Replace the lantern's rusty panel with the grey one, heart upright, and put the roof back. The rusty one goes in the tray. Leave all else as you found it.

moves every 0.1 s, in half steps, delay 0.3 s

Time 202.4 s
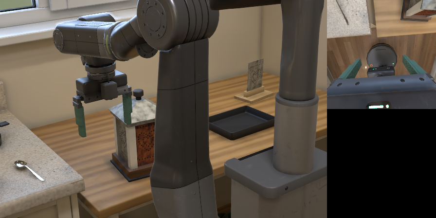C520 R463611536500600500583500556110e506529457

hold
B500498500
B501493501
B502486503
B503479504
B504472505
B505466507
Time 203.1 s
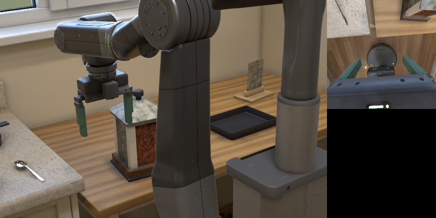C520 R465611537500600500583500556110e508529459

B506461508
R502500501 B506455508
B507450509
B508445511
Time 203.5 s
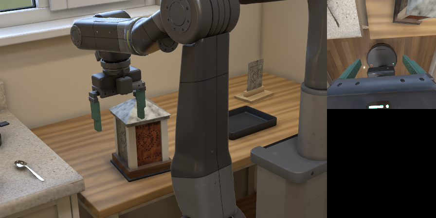C520 R474611546500600500582500558110e519529469

B509441512
B509438512
B510435512
B510433513
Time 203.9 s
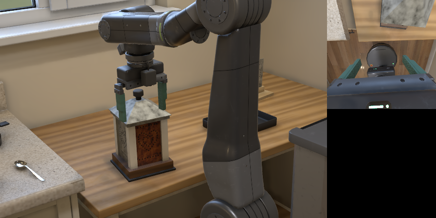C520 R491611564500600500580500561110e536529485

B510431513
B510430513
B511430513
B511431513
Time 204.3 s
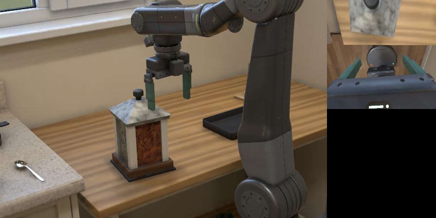C520 R509611583500600500577500564110e556529507

B510433513
B509435513
B509437512
B509440512
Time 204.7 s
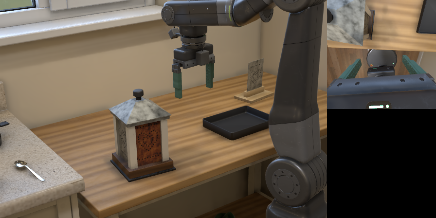C520 R524611602500600500575500566110e577529529

B508444511
B507449510
B507454509
B506459508
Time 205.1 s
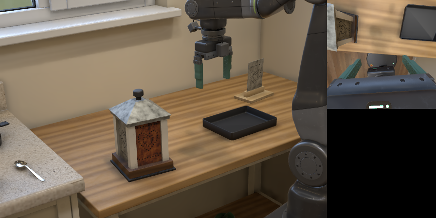C520 R539611622500600500572500569110e593529550

B505465506
B504471505
B503477505
B502484503
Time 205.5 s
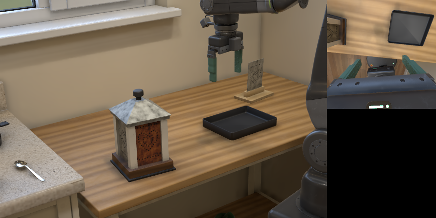C520 R547611633500600500570500571110e605529564

B502491501
hold
hold
hold
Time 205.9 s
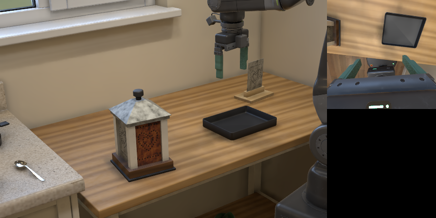C520 R551611639500600500570500572110e609529570

hold
hold
R481496489500492500460
R456494474500484500460
R431490461500470500460
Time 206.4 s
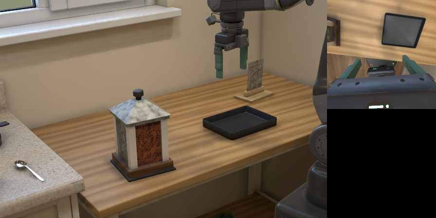C520 R551611639500600500570500572110e609529570

R411486450500458500500
R403484445500450500500
R404484446499446502471
R410482448497446501500
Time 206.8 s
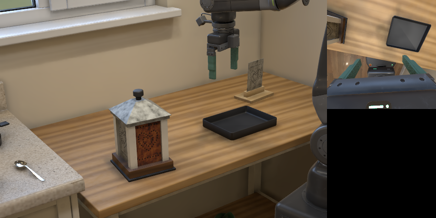C520 R539609632500600500556499583100e605529572

R412484448497446501500
R411486450499444502500
R409486450499444502500
R406484447499446502500
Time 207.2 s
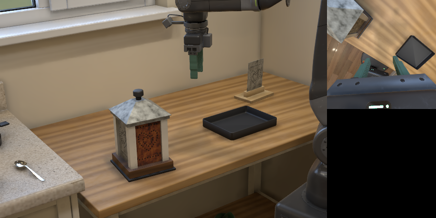C520 R515605619501600500513500599060e594531574

R403486445500448500500
R408490449500456500500
R420496456499468502500
R444502466499482502500
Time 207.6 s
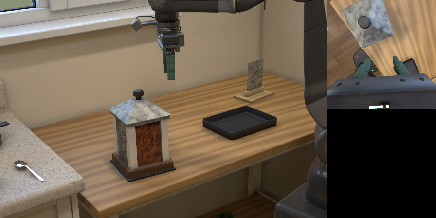C520 R497602609500600500476500597060e580534574

R465506478
R486504491
hold
R504498501
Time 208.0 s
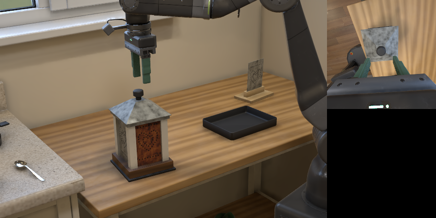C520 R481602600501600501456500590060e568539572

hold
hold
hold
hold
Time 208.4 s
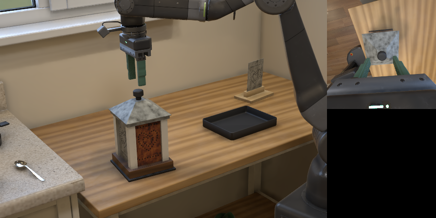C520 R479603599500600500457500590060e568539572

R504496499
R506496500
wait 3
R502512501
R504526501
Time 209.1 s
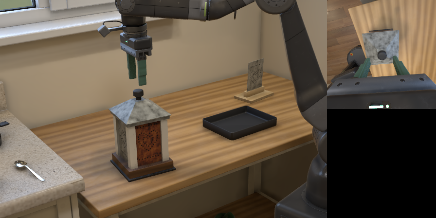C520 R480602599500600500457500590060e568539572

R504536501
R504540501
R504536501
R504524501
R504510501
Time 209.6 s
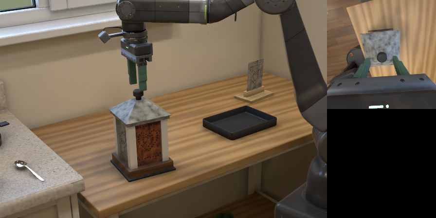C520 R480610600500600500457500590060e568539573

hold
hold
R503498499498500499460
R503498499498500499460
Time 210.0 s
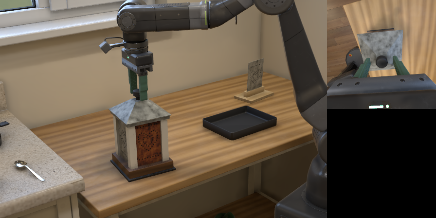C520 R480614600500600500457500590060e567539573

R502498501500500500460
hold
R504498501499500502460
R504498499499500502470
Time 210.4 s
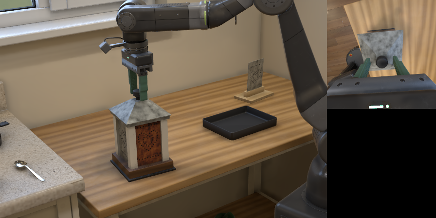C520 R480614600501600499457501590060e567539573

hold
R502498501
hold
hold
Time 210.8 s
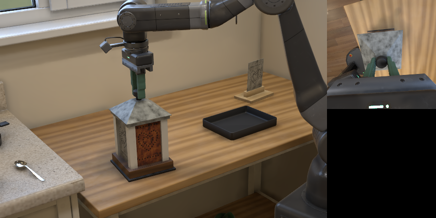C520 R480614600500600499457500590029e568539573

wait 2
R502482501
R501464503
R493452521
R482446545
R469448572
R460456590
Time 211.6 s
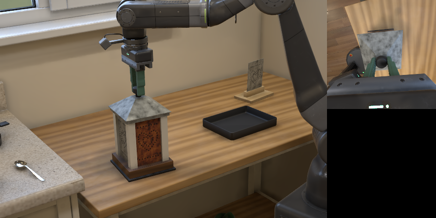C520 R480609601500600499456500590029e567539574

R455482601
R455512601502500501500
R461550588
R470578570
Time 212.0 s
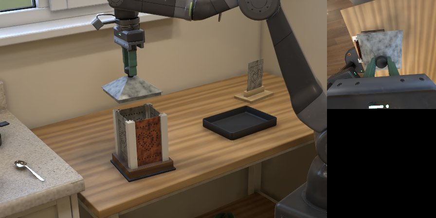C520 R470599621500600499457501590029e554548582

R480596552
R488608536
R492612523
R495612513
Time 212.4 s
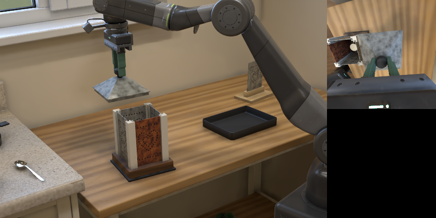C520 R463615637500600500457500590029e543558592

R500602506
R502586501
R503562499
R503538499
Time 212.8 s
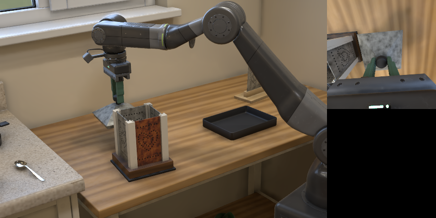C520 R461640641500600500457500590029e539563595

R504516499
R504504499
hold
hold
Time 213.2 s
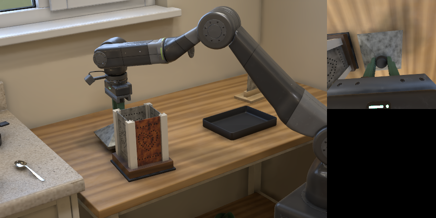C520 R461651641500600500457500590029e537565595

R502502501
R502510501
R502514501
R503512499500500500521
hold
